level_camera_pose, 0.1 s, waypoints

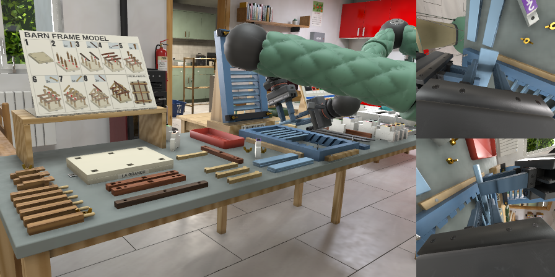R 349 232 1320, -54 42 73, -25 -91 34, 17. L 306 230 1313, 25 91 -34, -54 43 72, 35. Base. Camera 364, 1 23 97, 100 -3 0
R587558580446542573475409534017 L577558578525591466446543572035 B500500500

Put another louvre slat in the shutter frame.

R587558580446543572474410534000 L577558578525590466446543572001
